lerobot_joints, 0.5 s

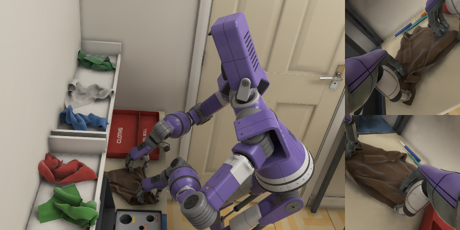R joints 52 27 -46 111 15 -74 35, 486 -60 16, 0 0 -100, 96 29 0, 37, tips 15 21 125, 21 73 126, 3 73 126, -12 74 122. L joints 88 45 -100 125 11 -79 95, 432 104 18, 5 0 -100, -100 -1 -5, 39, tips 15 -20 124, 21 -74 126, 4 -74 126, -12 -74 122. Torso joints 376. Base. Camera 472 1266 1305, -7 -80 -59, -100 1 9
{"right_j1.pos": 52.3, "right_j2.pos": 27.3, "right_j3.pos": -45.6, "right_j4.pos": 111.3, "right_j5.pos": 14.9, "right_j6.pos": -74.4, "right_j7.pos": 35.0, "right_grip.pos": 39, "right_thumb_x.pos": 15.0, "right_thumb_y.pos": 20.8, "right_thumb_z.pos": 124.6, "right_index_x.pos": 21.4, "right_index_y.pos": 73.3, "right_index_z.pos": 125.6, "right_middle_x.pos": 3.5, "right_middle_y.pos": 73.2, "right_middle_z.pos": 125.7, "right_ring_x.pos": -12.4, "right_ring_y.pos": 73.5, "right_ring_z.pos": 121.8, "left_j1.pos": 88.3, "left_j2.pos": 45.1, "left_j3.pos": -100.2, "left_j4.pos": 124.9, "left_j5.pos": 11.0, "left_j6.pos": -78.6, "left_j7.pos": 95.4, "left_grip.pos": 41, "left_thumb_x.pos": 14.8, "left_thumb_y.pos": -19.8, "left_thumb_z.pos": 124.5, "left_index_x.pos": 20.9, "left_index_y.pos": -74.0, "left_index_z.pos": 125.6, "left_middle_x.pos": 3.8, "left_middle_y.pos": -73.9, "left_middle_z.pos": 125.5, "left_ring_x.pos": -12.2, "left_ring_y.pos": -74.2, "left_ring_z.pos": 122.0, "t1.pos": 375.8, "forward.pos": 0.0, "left.pos": 0.0, "turn_left.pos": 0.0}

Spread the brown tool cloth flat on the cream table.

{"right_j1.pos": 52.1, "right_j2.pos": 27.3, "right_j3.pos": -45.7, "right_j4.pos": 111.0, "right_j5.pos": 14.8, "right_j6.pos": -74.0, "right_j7.pos": 35.0, "right_grip.pos": 29, "right_thumb_x.pos": 15.0, "right_thumb_y.pos": 26.7, "right_thumb_z.pos": 124.6, "right_index_x.pos": 21.4, "right_index_y.pos": 67.2, "right_index_z.pos": 125.6, "right_middle_x.pos": 4.5, "right_middle_y.pos": 67.6, "right_middle_z.pos": 125.1, "right_ring_x.pos": -12.4, "right_ring_y.pos": 68.5, "right_ring_z.pos": 121.8, "left_j1.pos": 88.1, "left_j2.pos": 45.0, "left_j3.pos": -100.3, "left_j4.pos": 124.9, "left_j5.pos": 10.7, "left_j6.pos": -78.6, "left_j7.pos": 95.5, "left_grip.pos": 31, "left_thumb_x.pos": 14.9, "left_thumb_y.pos": -24.7, "left_thumb_z.pos": 124.3, "left_index_x.pos": 20.9, "left_index_y.pos": -68.0, "left_index_z.pos": 125.6, "left_middle_x.pos": 3.8, "left_middle_y.pos": -67.9, "left_middle_z.pos": 125.6, "left_ring_x.pos": -12.2, "left_ring_y.pos": -68.2, "left_ring_z.pos": 122.0, "t1.pos": 375.7, "forward.pos": 0.0, "left.pos": 0.1, "turn_left.pos": 0.0}
